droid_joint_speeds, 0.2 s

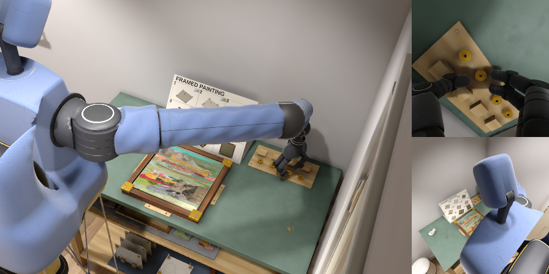R joints 85 53 -123 64 -55 12 -34, 797 -673 32, 0 0 -100, -77 64 0, 36, tips 0 -30 158, 15 28 160, -15 28 160. Torso joints 928. Base. Camera -646 -861 1571, 66 28 -70, 43 -90 5

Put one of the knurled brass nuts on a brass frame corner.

[-0.11, -0.05, 0.01, -0.12, 0.08, 0.03, -0.03, 0.76, 0.000, 0.000, 0.000, 0.000, 0.000, 0.000, 0.000, 0.000, 0.000, 0.000, 0.000, 0.000, 0.00]
